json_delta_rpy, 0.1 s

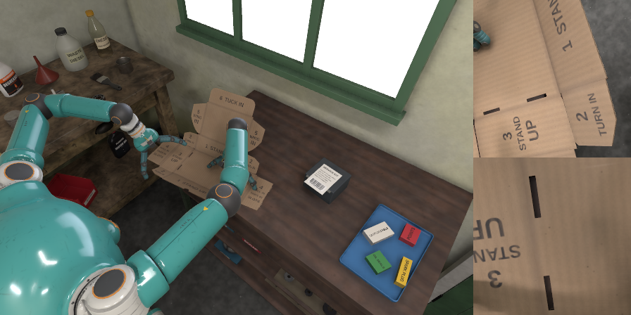R 608 -65 818, -20 0 -98, -9 100 2, 126, tips 0 -102 125, 12 102 129, -12 103 128. L 475 140 896, 20 -43 -88, -94 15 -29, 126, tips 0 93 133, 12 -93 134, -12 -95 134. Base. Camera 111 -556 1735, 48 45 -75, 64 -76 -4

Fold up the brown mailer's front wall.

{"left": {"position": {"x": -7.3, "y": -10.2, "z": -1.3}, "rotation": {"roll": 4.2, "pitch": -2.0, "yaw": -5.3}, "thumb": {"thumb_x": 0.0, "thumb_y": -1.3, "thumb_z": 0.7}, "index": {"index_x": 0.0, "index_y": 1.2, "index_z": 1.6}, "middle": {"middle_x": 0.0, "middle_y": 4.6, "middle_z": 3.8}}}
